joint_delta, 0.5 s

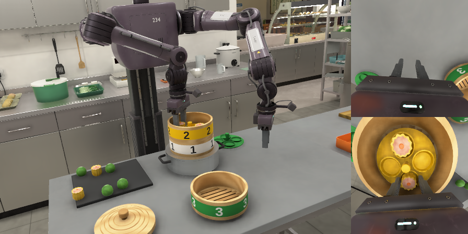R joints 93 7 -115 104 -66 -2 -34, 362 17 164, 0 0 -100, 64 -77 0, 48. L joints 88 32 -124 66 -57 12 -7, 567 277 104, 0 0 -100, 71 -71 0, 33. Torso joints 878. Base. Camera 1375 -390 584, -88 34 -33, 38 92 -8

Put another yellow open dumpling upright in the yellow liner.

R546528544546460541524500 L500500500501500500500500 B500500500
